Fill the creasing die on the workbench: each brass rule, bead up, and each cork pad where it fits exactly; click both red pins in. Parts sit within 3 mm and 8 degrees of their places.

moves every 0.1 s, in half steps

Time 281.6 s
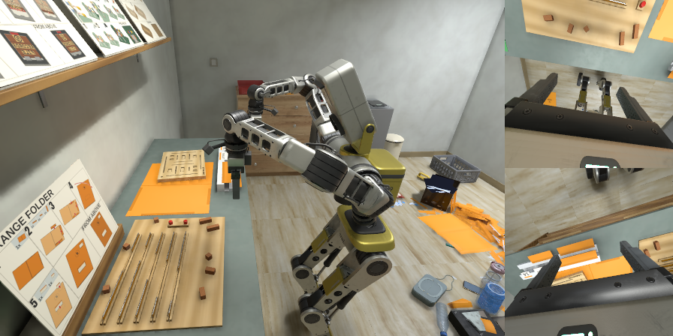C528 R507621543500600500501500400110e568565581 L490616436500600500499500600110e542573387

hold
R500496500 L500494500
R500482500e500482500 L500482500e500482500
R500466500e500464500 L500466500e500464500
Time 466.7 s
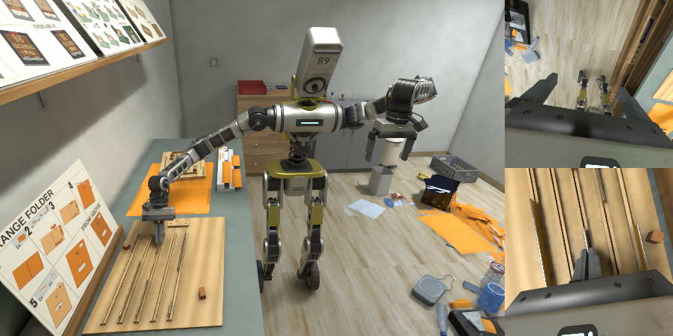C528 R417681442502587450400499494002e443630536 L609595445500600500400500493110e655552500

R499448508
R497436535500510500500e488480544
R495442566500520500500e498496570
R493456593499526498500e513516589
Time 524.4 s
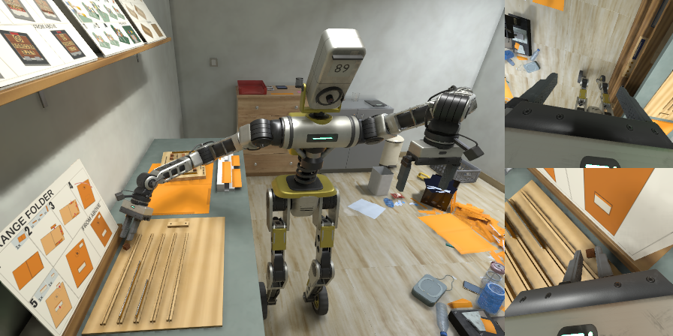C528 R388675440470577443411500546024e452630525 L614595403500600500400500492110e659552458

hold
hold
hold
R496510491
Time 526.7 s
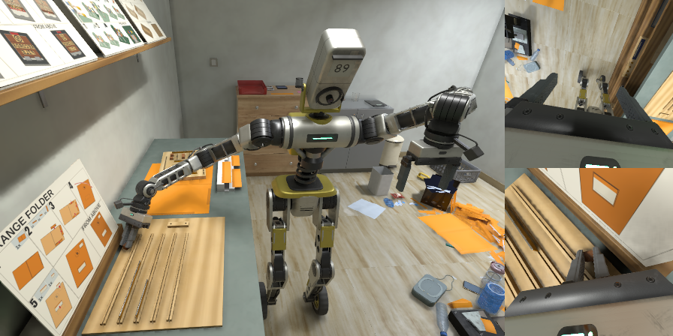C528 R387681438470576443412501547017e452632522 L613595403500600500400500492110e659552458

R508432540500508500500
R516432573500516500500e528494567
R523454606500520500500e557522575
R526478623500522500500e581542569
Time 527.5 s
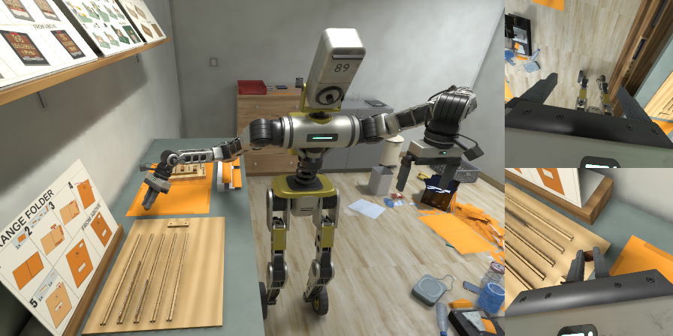C528 R396667480456576453427500568017e477639547 L613595403500600500400500492110e659551458

R531504632500522500500e590510542
R530502631500522500500e586514527
R531502632499520498500e583512520
R531504632500520497500e577498522
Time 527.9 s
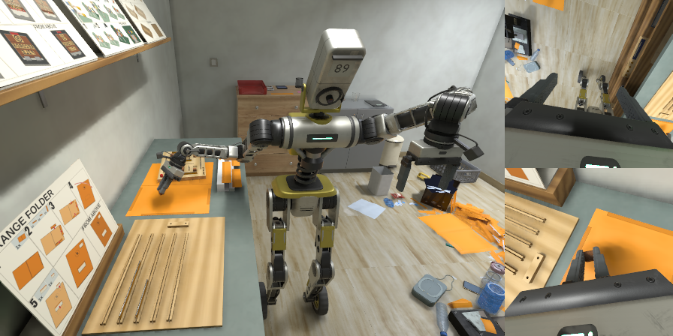C528 R402667508449576460438500579017e496642554 L614595403500600500400500492110e659552458

R529502634502522499500e571486524
R530502631500522500500e566488517
R530500631500522500500e556504500
R530502631500522500500e547504499
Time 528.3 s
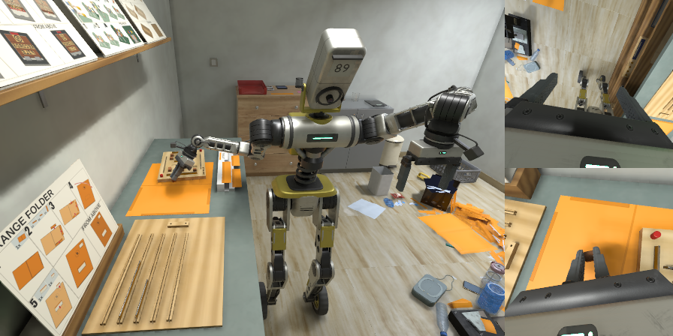C528 R408667533445577467450500587017e510640557 L613595403500600500400500492110e659551458

R531502632500522500500e538498501
R529500634500522500500e534482512
R531500632502522499500e527476515
R531502632502522499500e513490507
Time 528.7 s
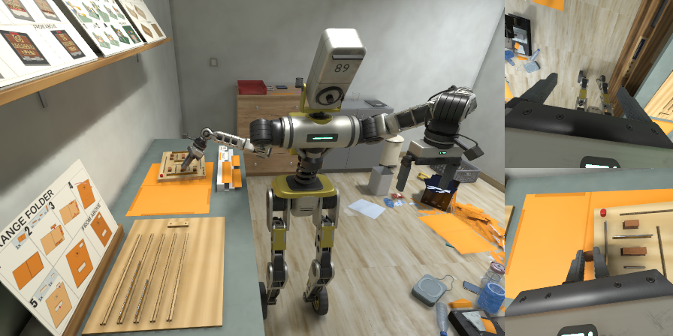C528 R416667565440577478466501594017e518637559 L613595403500600500400500492110e659551458

R530506628500522500500e501500502
R526514616500520500500e497496502
R520526585502516499500e495494504
R513532553502512499500e496502498
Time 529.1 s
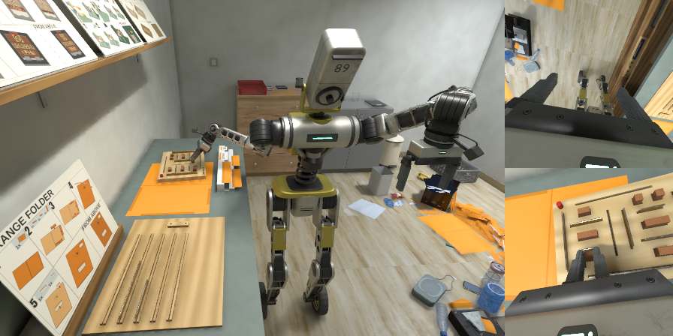C528 R422670589437577486480501598017e517637559 L613595403500600500400500492110e659551458

R505526524
R500514507
R498508501
R499504498
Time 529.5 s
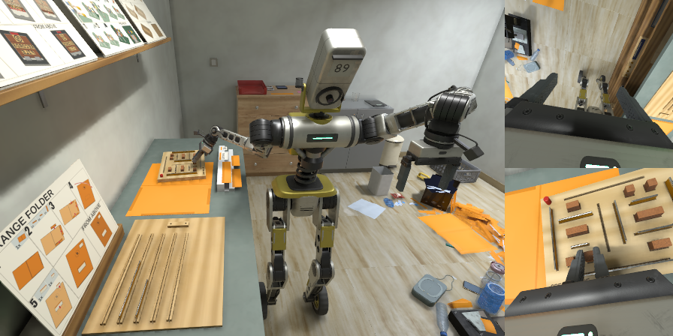C528 R422674592437577488483501598017e517637559 L613595403500600500400500492110e659552458

hold
hold
hold
R500512500503500490500
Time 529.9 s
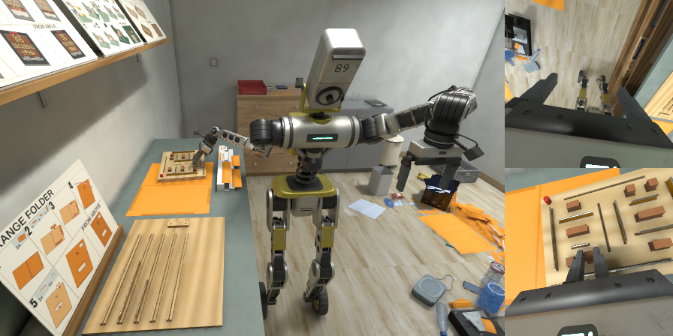C528 R422674592437577488482500598017e517638559 L614595403500600500400500492110e659552458

R502522499504502482500
R500522497504502482500
R499516498502500486500
R497512500
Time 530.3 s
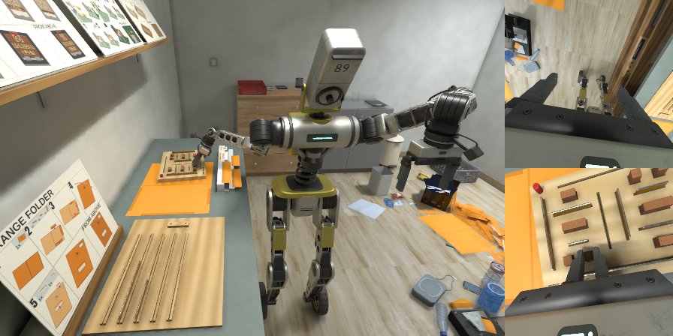C528 R422678592447584491483500599017e514636560 L614595403500600500400500492110e659552458

R500508500500500497500
R500506500
R498504501
hold
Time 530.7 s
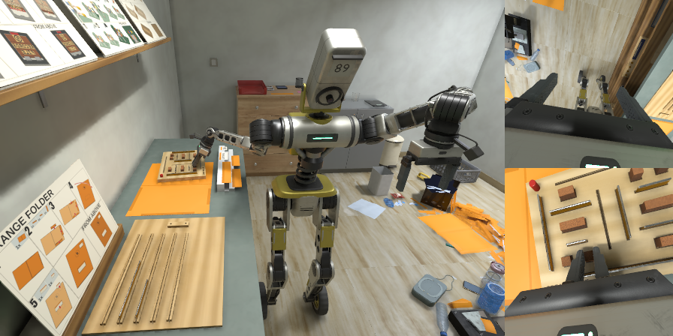C528 R422679592448585491483500599017e513636560 L614595403500600500400500492110e659552458

R498502504
R497500500500500503500
R496500498499500506500
R499504498498500514500
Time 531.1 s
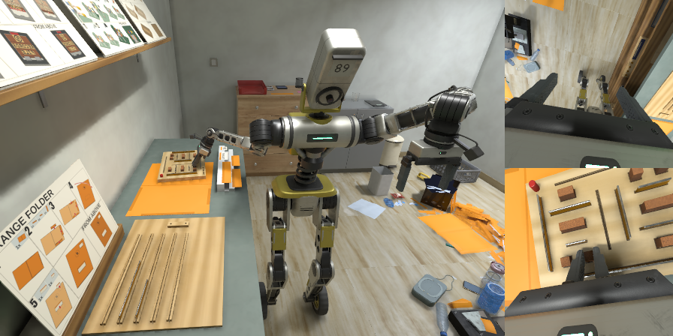C528 R422680592446584491483500599017e513636560 L614595403500600500400500492110e659552458

R502506499497500522500
R502506499498500517500
R499506498499500506500
R499506498
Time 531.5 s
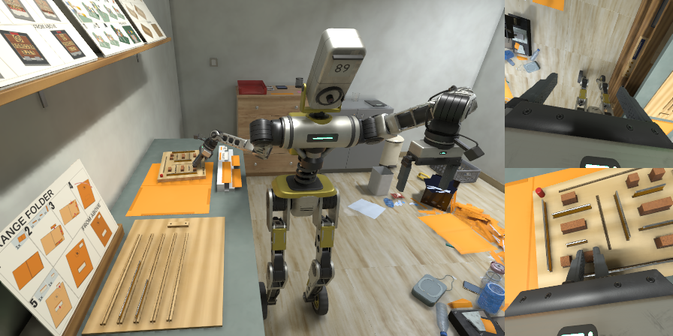C528 R422680592437577490483500599017e516639558 L614595403500600500400500492110e659551458

hold
R499506498500500500510
R499506498500500500508
hold
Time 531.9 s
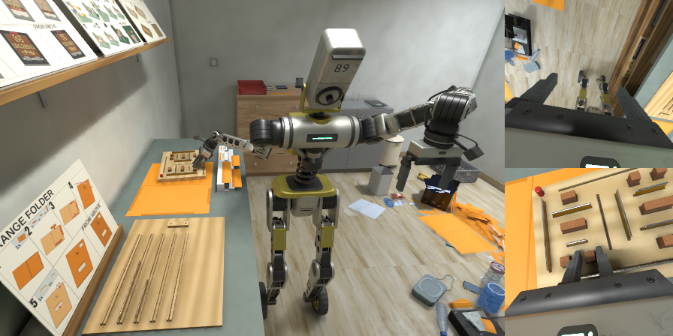C528 R422681592437577490483500599025e516639557 L613595403500600500400500492110e659552458

hold
R500496500
R500476497
R500454487500498500500
